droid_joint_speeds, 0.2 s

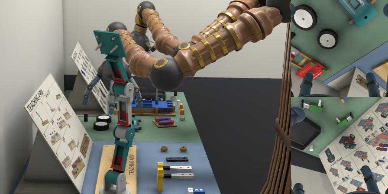R joints -46 59 83 123 -53 -101 -69, 626 -369 181, 27 -9 -96, 96 5 27, 163, tips 0 -93 179, 146 0 157, 0 90 179, -146 0 157. L joints 19 58 -76 94 55 -104 69, 667 -27 112, 5 2 -100, -100 -5 -5, 195, tips 0 110 179, 110 0 179, 0 -110 179, -110 0 179. Torso joints 414. Base. Camera 501 1831 652, 2 -96 -27, -100 -3 2

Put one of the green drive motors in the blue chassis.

[0.05, 0.01, 0.03, -0.19, -0.02, 0.06, 0.17, 0.24, 0.000, 0.024, 0.001, 0.000, 0.000, 0.000, 0.000, -0.035, 0.000, 0.000, 0.000, 0.000, 0.00, 0.00, 0.00, 0.00, 0.00, 0.00, 0.00, 0.00, 0.000, 0.000, 0.000, 0.000, 0.000, 0.000, 0.000, 0.000, 0.000, 0.000, 0.000, 0.000, 0.000, 0.000, 0.000, 0.00]
